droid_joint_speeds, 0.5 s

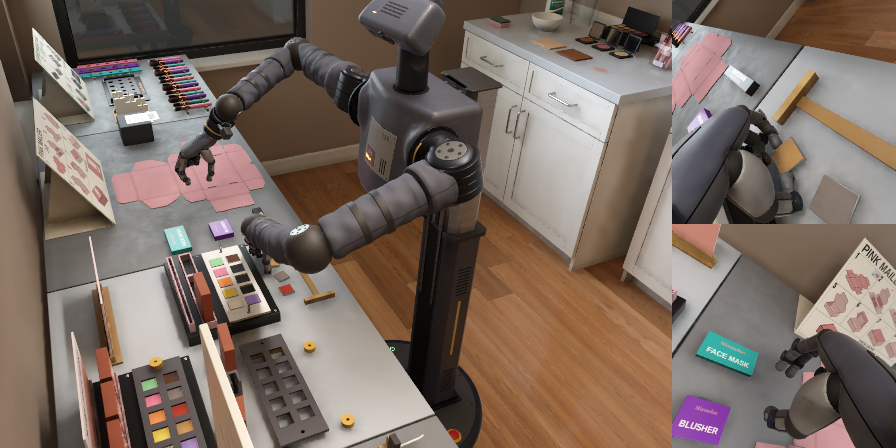R joints 105 87 -118 122 53 -55 58, 471 -400 163, 0 0 -100, 98 -18 0, 42, tips 15 18 124, 23 75 126, 6 75 126, -10 41 66, -21 39 59. L joints 73 3 -112 85 98 -35 -39, 355 -152 -5, 0 0 -100, 38 93 0, 17, tips 17 -25 106, 17 -69 107, 6 -44 69, -10 -40 61, -21 -40 55. Torso joints 720. Base. Camera 726 1104 1019, -34 -75 -56, -91 41 1

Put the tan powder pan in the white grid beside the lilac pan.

[0.00, 0.00, 0.00, 0.00, 0.00, 0.00, 0.00, 0.56, 0.000, 0.000, 0.000, 0.000, 0.000, 0.000, 0.000, 0.000, 0.000, 0.000, 0.000, 0.000, 0.000, 0.000, 0.000, 0.11, 0.06, 0.00, 0.12, 0.01, 0.03, 0.08, 0.99, -0.001, -0.004, 0.000, -0.001, 0.003, 0.002, 0.000, 0.000, -0.006, -0.002, -0.002, -0.006, -0.001, -0.004, -0.005, 0.001, 0.000, 0.000, 0.000]
